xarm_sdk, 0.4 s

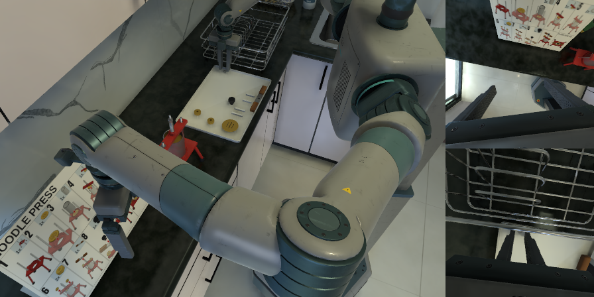R 461 -556 889, 0 -1 -100, -95 31 0, 25. L 599 411 1231, 0 0 -100, 0 -100 0, 128. Camera 397 749 1891, 3 -64 -77, -100 -6 0
right.set_servo_cartesian([461.2, -555.9, 889.0, -180.0, -0.4, -108.1])
right.set_gripper_position(169)
left.set_servo_cartesian([599.3, 410.8, 1230.9, -179.9, 0.0, 0.0])
left.set_gripper_position(850)

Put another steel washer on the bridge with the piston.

right.set_servo_cartesian([460.9, -556.0, 873.9, -180.0, -0.4, -108.1])
left.set_servo_cartesian([599.4, 410.6, 1230.9, -180.0, 0.1, 0.0])
